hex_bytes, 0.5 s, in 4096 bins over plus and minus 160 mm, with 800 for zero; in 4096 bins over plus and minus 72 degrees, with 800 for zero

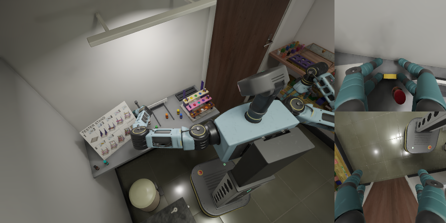R 709 846 670, 0 100 0, -96 0 -28, 112, tips 19 -66 131, 19 66 131, -19 66 131, -19 -66 131. L -304 1034 762, -42 71 57, 80 0 60, 30, tips 18 23 131, 19 -23 131, -19 -25 131, -19 24 131. Base. Camera 1061, -6 81 59, 100 8 0

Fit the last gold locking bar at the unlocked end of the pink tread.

7FC80380080080080000080080080080080080080080080080080080095A88159580C7FD7F4B9380080080080080080080080C803800800800800800800
